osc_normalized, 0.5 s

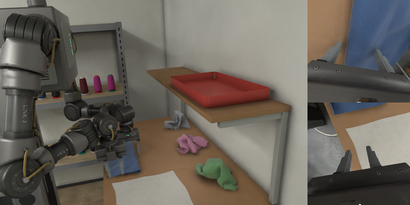R 251 -194 87, 7 0 -100, 100 -1 7, 39. L 329 40 29, 0 1 -100, -100 1 0, 84. Base. Camera 258 -959 592, 20 93 -30, 97 -23 -7

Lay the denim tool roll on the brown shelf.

[0.000, 0.000, 0.000, 0.000, 0.000, 0.000, 0.29, 0.006, -0.002, -0.068, 0.000, 0.000, 0.000, -0.54, 0.000, 0.000, 0.000]
